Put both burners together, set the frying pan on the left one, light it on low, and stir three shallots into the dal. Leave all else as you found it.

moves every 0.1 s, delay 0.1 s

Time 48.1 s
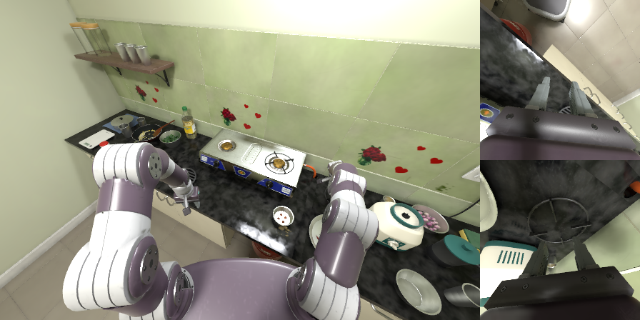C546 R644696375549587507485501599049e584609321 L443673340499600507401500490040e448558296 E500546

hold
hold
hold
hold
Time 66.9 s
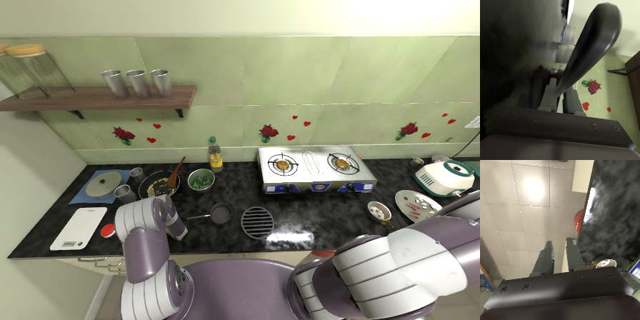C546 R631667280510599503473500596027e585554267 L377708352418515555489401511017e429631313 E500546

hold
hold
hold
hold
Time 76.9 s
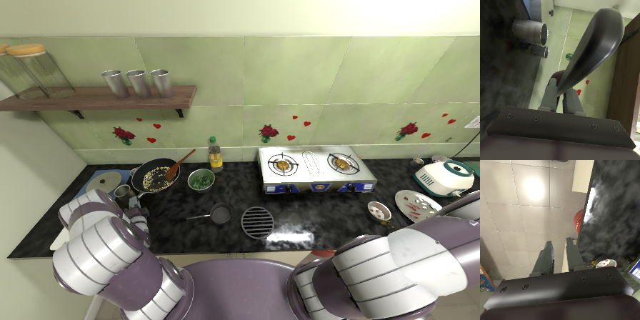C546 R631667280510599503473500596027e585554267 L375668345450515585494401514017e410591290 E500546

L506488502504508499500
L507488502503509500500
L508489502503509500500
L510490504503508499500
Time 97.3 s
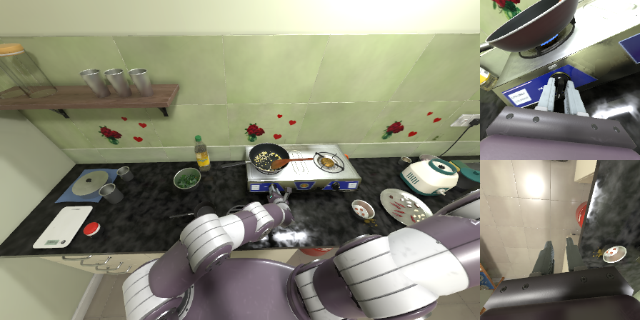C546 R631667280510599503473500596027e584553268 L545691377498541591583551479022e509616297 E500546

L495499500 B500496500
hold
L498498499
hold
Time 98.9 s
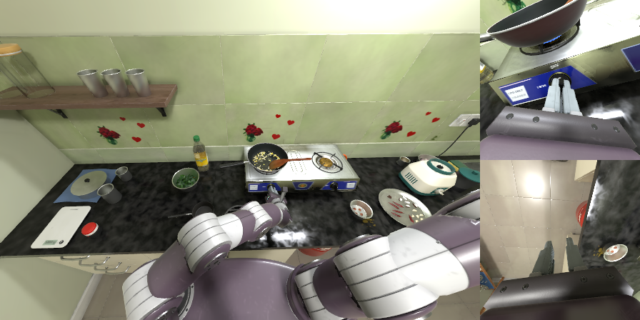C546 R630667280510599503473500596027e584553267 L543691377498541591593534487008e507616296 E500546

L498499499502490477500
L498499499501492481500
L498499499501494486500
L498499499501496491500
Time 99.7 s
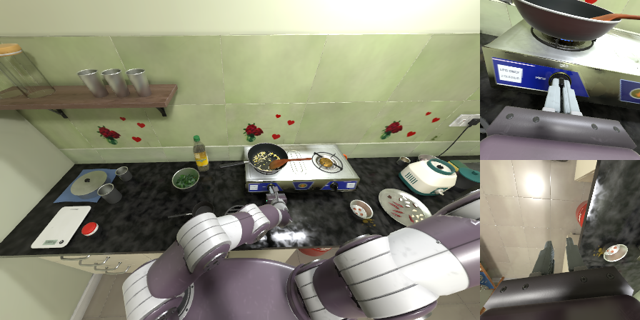C546 R631667280510599503473500596027e584553267 L543691377498540591600499503026e506617295 E500546

hold
L499499500
hold
hold
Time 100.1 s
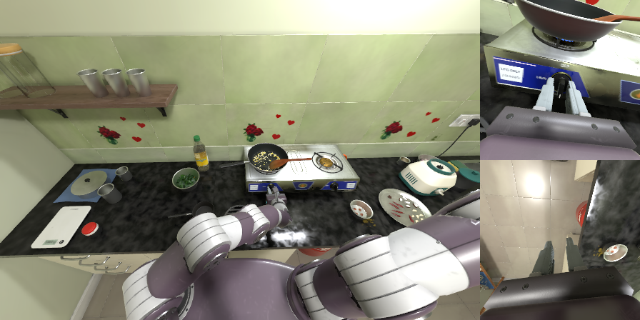C546 R631667280510599503473500596027e584553268 L543691377498540592600498503026e506618296 E500546

hold
R502488497500501499500 L499493488
R509479492500503498500 L499487477500501502500
R522481482501507497500 L496481474498505509500
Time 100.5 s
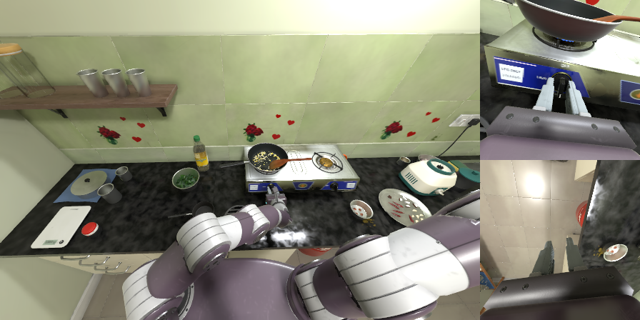C546 R632664279511599503474500596027e582551266 L543690374498540592600498503026e506614293 E500546

R536490474502510495500 L492477478497509516500
R543496470501511493500 L489477485496513522500
R545498468500511493500 L485480492496514526503
R545498468500510492500 L480486496495515528500
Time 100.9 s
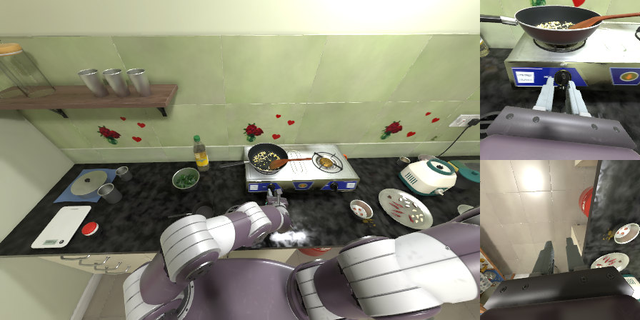C546 R647660269518598503487499599027e588554262 L540681367501544590597522487026e503600291 E500546

R545498468500509492500 L476491496495515528500
R545498468500509492500 L473494494496516528500
R545498468500508492500 L471496493496516527500
R544498468499507492500 L471497493496517527500
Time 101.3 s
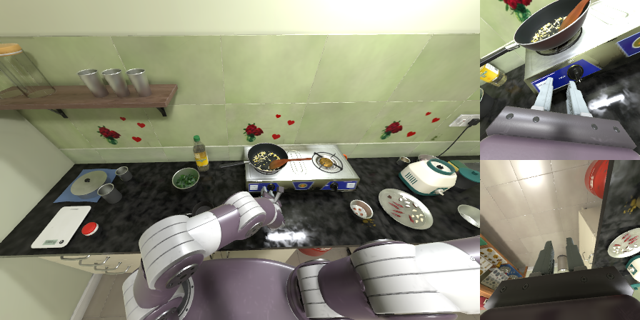C546 R666660256528596501500499600027e597560256 L531678364503550587575556465029e498590291 E500546

R542498470499507492500 L471496494497517527503
R533499476499505494500 L470497494497517526500
R523499483499503495500 L470497494497518526500
R511498491 L470497494497518526500
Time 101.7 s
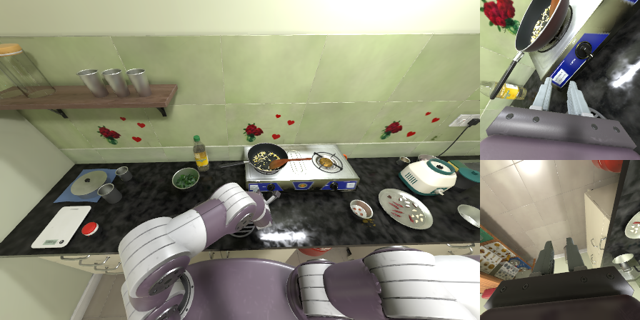C546 R681660245535594497508500600027e604566252 L519676362505555583539576447032e491582292 E500546

R503498497500501498500 L470496494498519526500
L470496494498519525500
L470497493498519525504
L471497493498519524500
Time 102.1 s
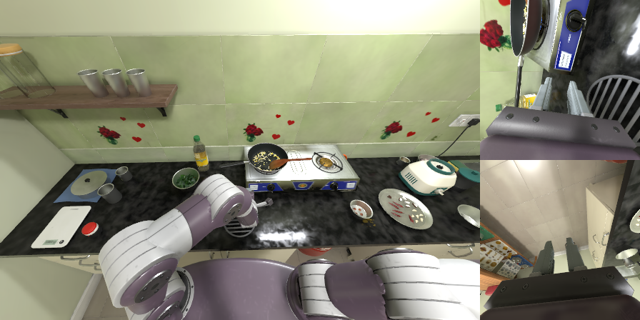C546 R684659243537593497510500600027e604566252 L507675359506560580494580440034e485576293 E500546

L471496494499520524500
L470496494499520524500
L470496493499520524500
L470496493500520524500
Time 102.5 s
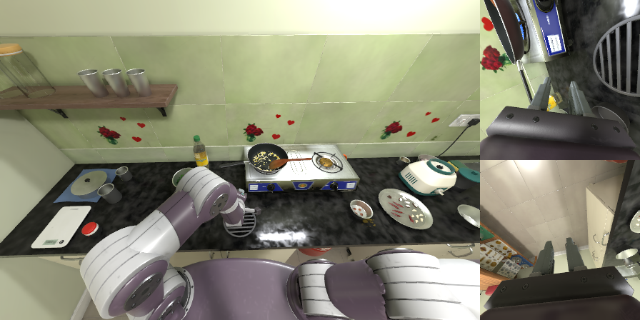C546 R684659243537593497509500600027e604566252 L495674356508564577450569448036e477571293 E500546

R499499500 L470497493500521523503
L469496494500521523500
L469496494501521523500
L469496494501521523500
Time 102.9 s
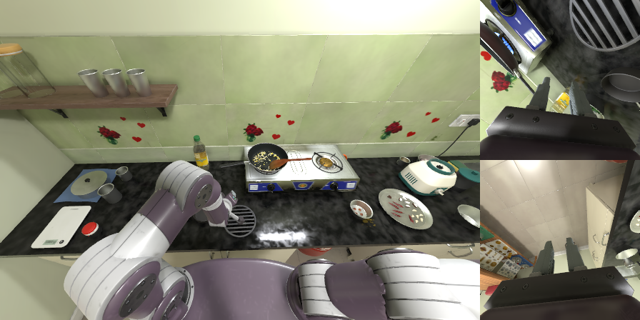C546 R684659243537593497509500600027e604566252 L483672353509567574417546469039e468567294 E500546

L469496493501521522500
L467495493501520522500
L465496492498519522500
L462498491489514518500
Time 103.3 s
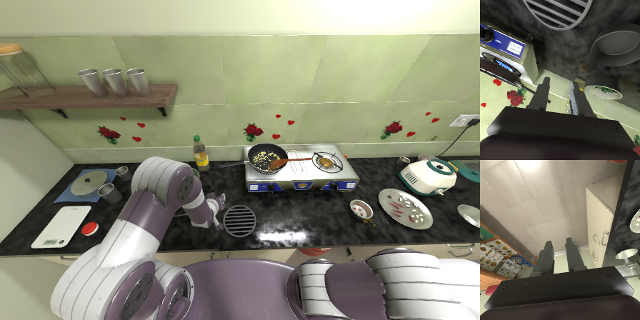C546 R684659243537593497509500600027e605566252 L470670350510569572401516498039e459563293 E500546

L460499489479506513500
L462499488472498508500
L468499488471493504500
L477499491477492501500
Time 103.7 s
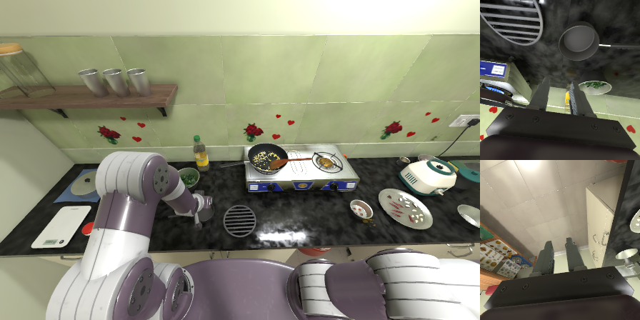C546 R684659243537593497509500600027e605566252 L454670345502588547400500504039e452555291 E500546

L485498495485494500500
L487498496489496500500
L485498497490496500500
L487500496490496499500
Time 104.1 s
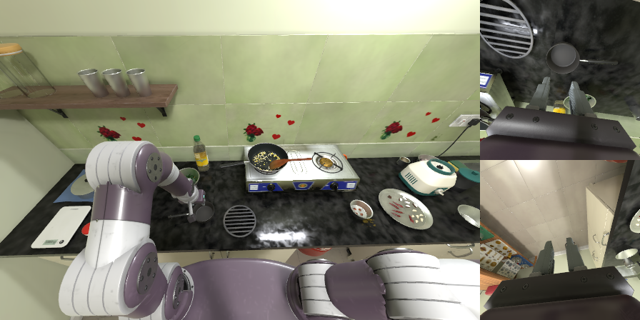C546 R684659243537593497509500600027e605566251 L448669342499596527400500497039e450553293 E500546

L489500496490497499500
L489499495489496499500
L489499495489496500500
L492499496492497500500
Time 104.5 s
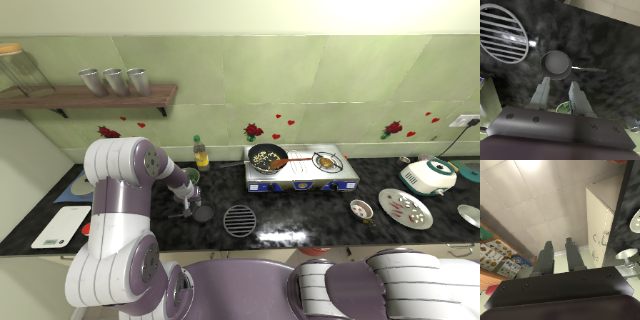C546 R684659243537593497509500600027e605566252 L444669340499599512400501491039e448553297 E500546

hold
hold
hold
hold
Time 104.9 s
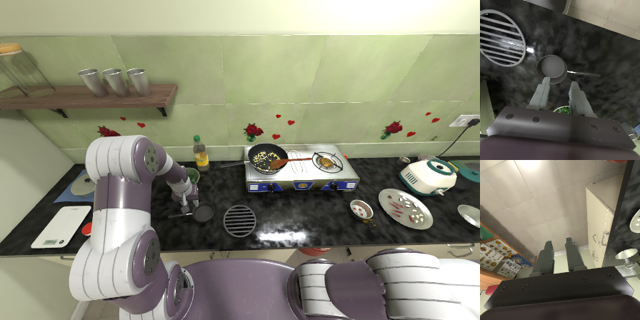C546 R684659243537593497509500600027e605567252 L443669339499600507401500489039e447553297 E500546

hold
L499502500
R498499500 L499502501
hold
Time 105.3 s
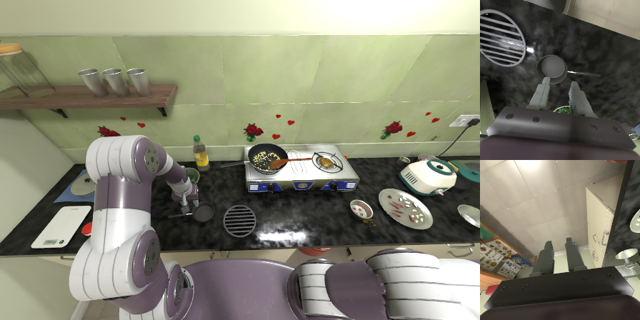C546 R684659243537593497509500600027e605566252 L443669339499600507401500489039e447554298 E500546

hold
hold
R499499500 E495500
L499500499 E475500
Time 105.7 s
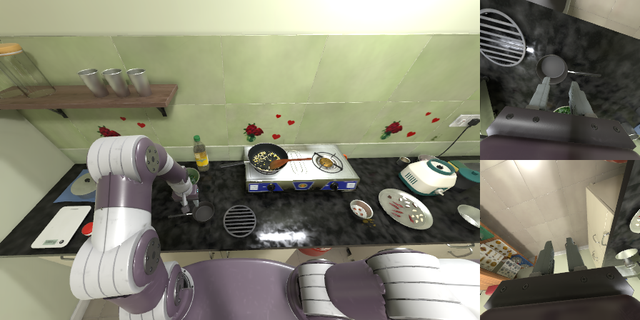C546 R684659243537593497509500600027e605566252 L443669340499600507401500489039e447554298 E500546

E445500
E411500
E381500
E359500
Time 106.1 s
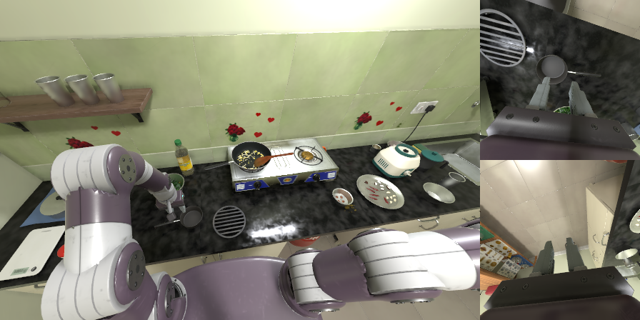C546 R675659286537593506486500599027e596566276 L418669323498600506406500466039e432554284 E486546

E349500
E350500
E364500
E389500
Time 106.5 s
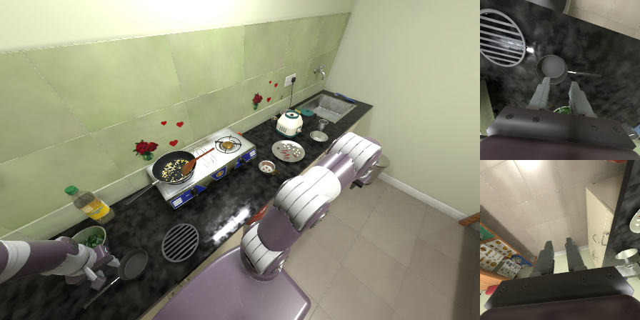C546 R607659377527593526431500572027e550566323 L377669258494600504443500418039e412554234 E451546

E423500
hold
hold
hold
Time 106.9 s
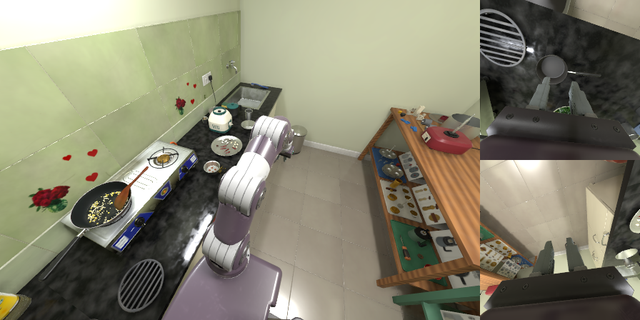C546 R553659404517593533411500546027e516566334 L374669217493600502473500404039e414554205 E432546

hold
hold
hold
hold
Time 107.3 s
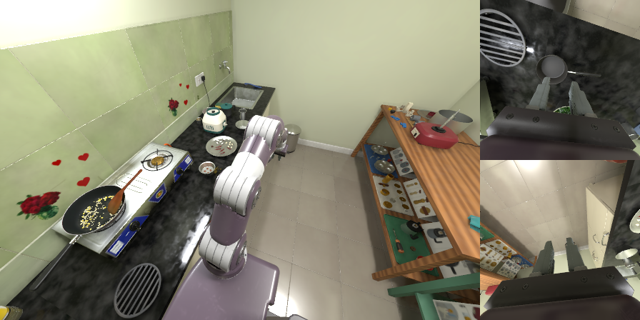C546 R551659405517593534411500545027e515566334 L374669215493600502474500403039e415554204 E431546

B499499501
B497496503
B494491507
B490485512
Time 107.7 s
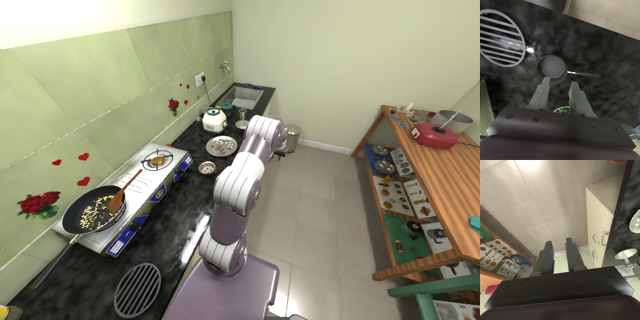C546 R552659405517593534411500545027e516567335 L374670215493600502474500403039e416554205 E431546

B486479516
B483474519
B479469523
R501499500 B476464527
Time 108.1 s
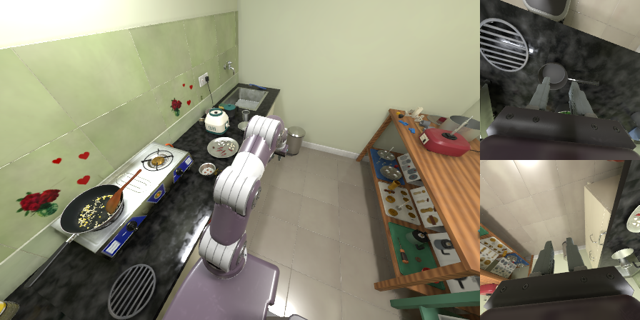C546 R551659405517593534411500545027e516566336 L374669215493600502474500403039e417554205 E431546

B474459531
L501499500 B471455534
B469452537
B467448540
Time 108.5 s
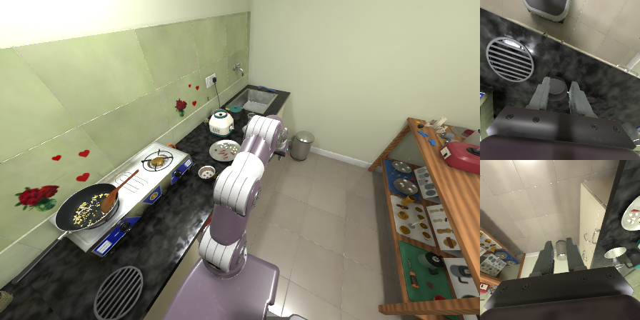C546 R551659405517593534411500545027e516566337 L374669215493600502474500403039e418554206 E431546

B465444542
B463442544
B461440546
B460438547
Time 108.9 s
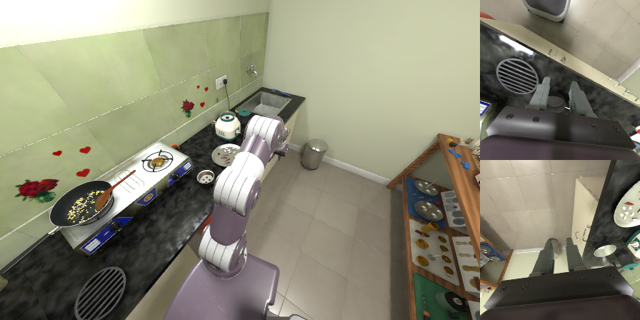C546 R551659405517593534411500545027e516566337 L374669215493600502474500403039e418554206 E431546

B460436548
B460435549
B459435549
B459436549
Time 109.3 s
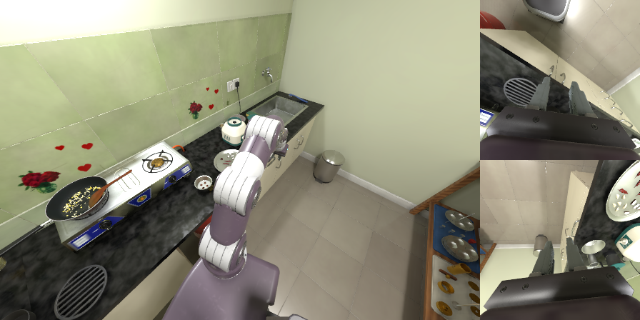C546 R551659405517593534411500545027e516566337 L374669215493600502474500403039e418554206 E431546

B460436548
B461437547
B462439546
B463442544
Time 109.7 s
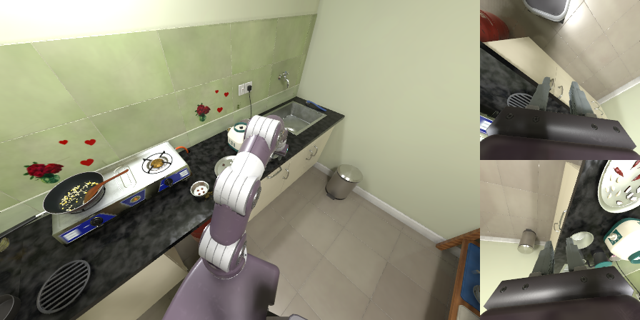C546 R551659405517593534411500545027e516566337 L374669215493600502474500403039e418554205 E431546

B464444542
B466447540
B468450538
B470454535
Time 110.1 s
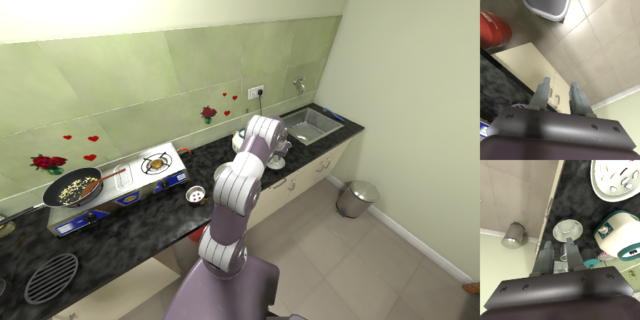C546 R551659405517593534411500545027e515566336 L374669215493600502474500403039e417554205 E431546

B473459532
B476464528
B479468524
B482473521
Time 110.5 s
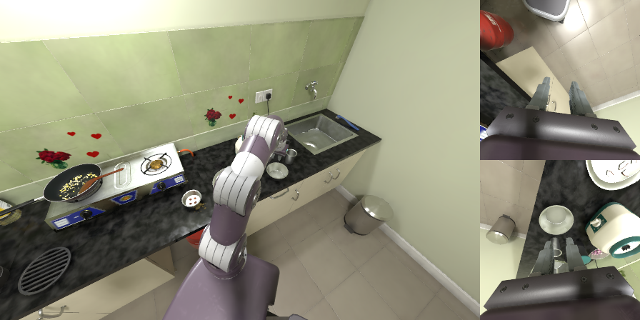C546 R551659404517593534411500545027e515566335 L374669215493600502474500403039e416554204 E431546

B486478517
B489484512
B493489508
B496495504
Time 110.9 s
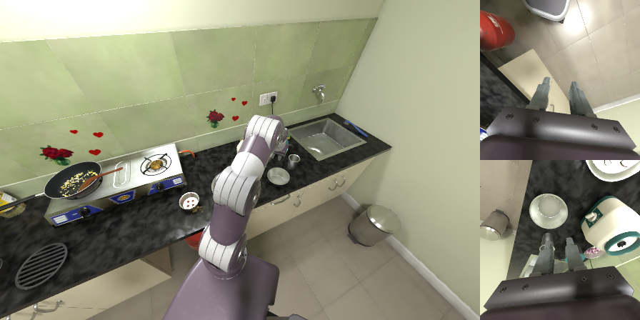C546 R551659404516593533411500545027e514566333 L374669215493600502474500403039e414554204 E431546

B497497503
B494496504
B490492508
B484488513
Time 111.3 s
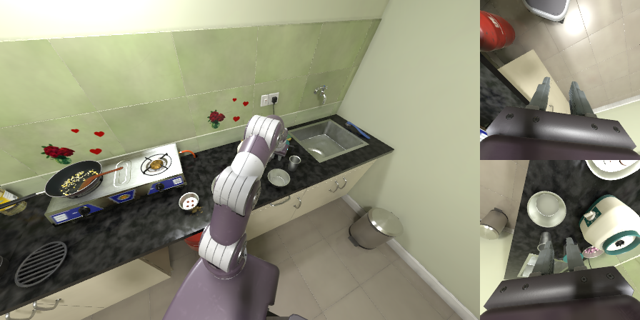C546 R552659405517593534411500545027e516566335 L375670215494600502474500403039e417554205 E431546

B478484517
B473481521
B468477525
B464473529
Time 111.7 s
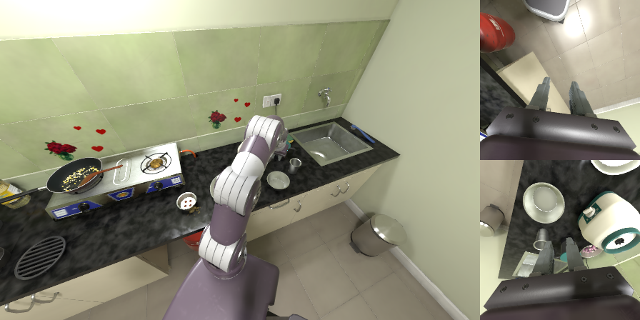C546 R552659405517593534411500545027e516566335 L374669215493600502474500403039e418554204 E431546

B460470532
B456467535
B452464538
B449461540
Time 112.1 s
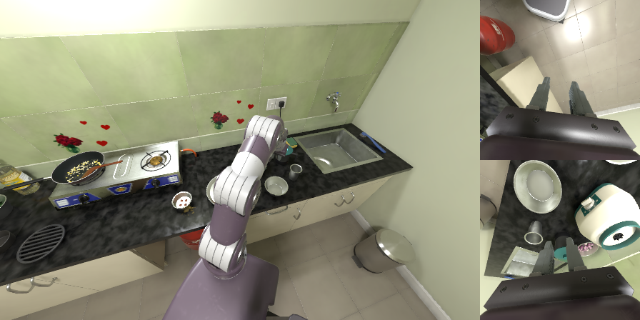C546 R552659405517593534411500545027e517566336 L374669215494600502474500403039e419554204 E431546

B447459542
B445457544
B443456546
B441454547
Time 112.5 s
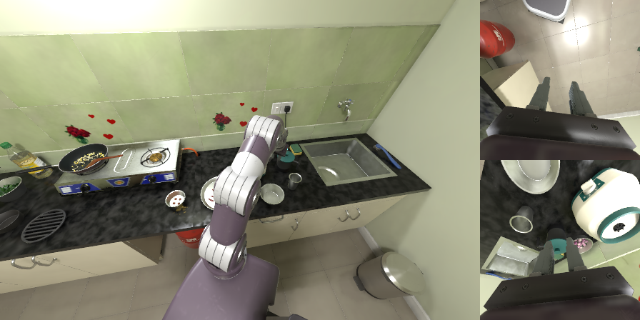C546 R551659405517593534411500545027e517566336 L374669215493600502474500403039e419554204 E431546

B440454548
B440453549
B440453549
B440454548
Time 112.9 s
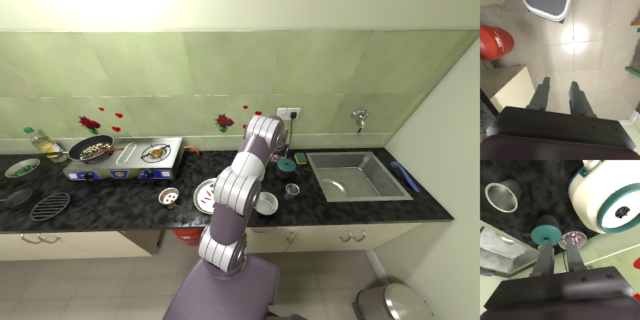C546 R551659405517593534411500545027e517566336 L374669215493600502474500403039e419554205 E431546

B441455547
B442455546
B444457545
B446459543
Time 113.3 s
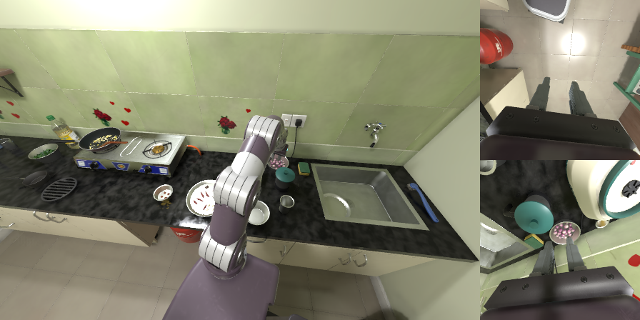C546 R551659405517593534411500545027e516566336 L374669215493600502474500403039e418554204 E431546

B449461540
B452463538
B456466535
B460470532
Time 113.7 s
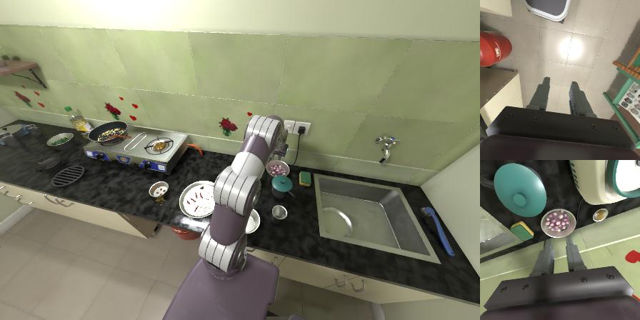C546 R551659405516593534411500545027e516566335 L374669215493600502474500403039e417554204 E431546

B464473529
B468476526
B472480522
B477484517
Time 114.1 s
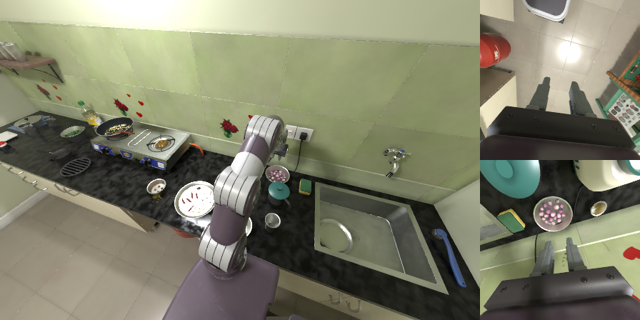C546 R551659405517593534411500545027e515566334 L374669215493600502474500403039e416554204 E431546

B483487513
B489491509
B494496505
hold
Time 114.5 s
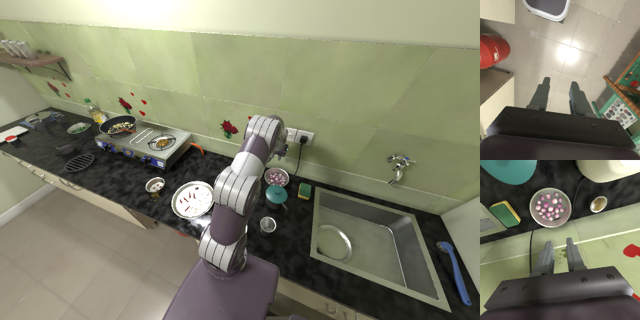C546 R551659404516593534411499545027e514566334 L374669215493600502474500403039e414554204 E431546

hold
hold
hold
hold
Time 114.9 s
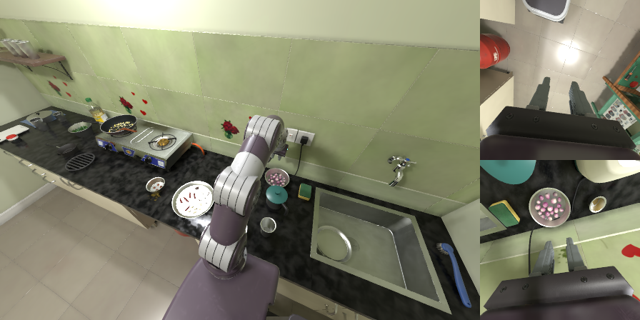C546 R551659405517593534411500545027e515566334 L374669215493600502474500403039e415554205 E431546

hold
hold
hold
R501503498497494496500
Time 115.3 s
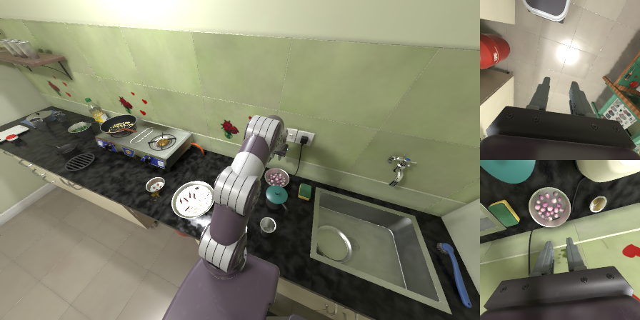C546 R551659405517593534411500545027e515566334 L374669215493600502474500403039e415554204 E431546

R503509497494488492500
R504514497491482489500
R505516496489479487500
R505516495487477486500
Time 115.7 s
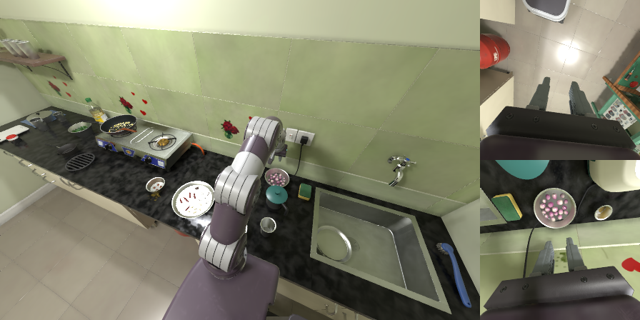C546 R553664404521594528404514526027e515570337 L374669215493600502474500403039e415554204 E431546

R505517495486476486500
R505516495486476486500
R505517495485476487500
R505517495484476488500
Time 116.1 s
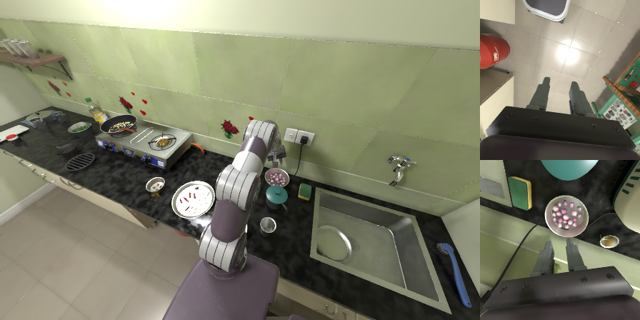C546 R555671402532593518407534487027e514576342 L374669215493600502474500403039e415554204 E431546

R506517496484476489500
R505517495483476490500
R505517495482477491500
R504520495481478492500
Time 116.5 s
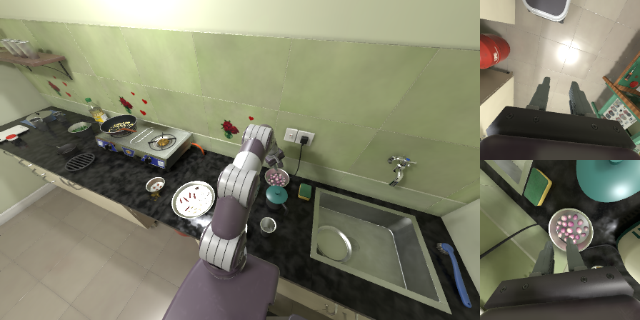C546 R557679401540591508424538447027e513583347 L374669215493600502474500403039e415554204 E431546

R504525496481479493500
R502532496480481495500
R501535496480484497500
R501533496483488498500
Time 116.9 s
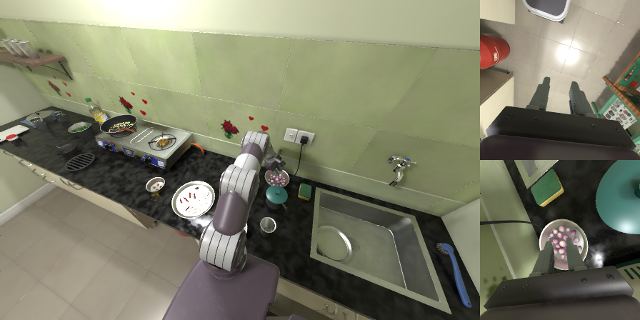C546 R558691399547588495447524419027e512597353 L374669215493600502474500403039e415554204 E431546

R501525497488492499500
R500513498494496499500
R499504499
hold
